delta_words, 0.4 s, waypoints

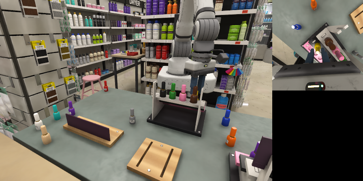R 236 229 549, 0 100 0, -90 0 -45, 24. Base. Camera 366, -1 38 93, 100 1 0

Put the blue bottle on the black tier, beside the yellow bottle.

R right 39 up 53 near 11 cw 19 open 8 B500500500
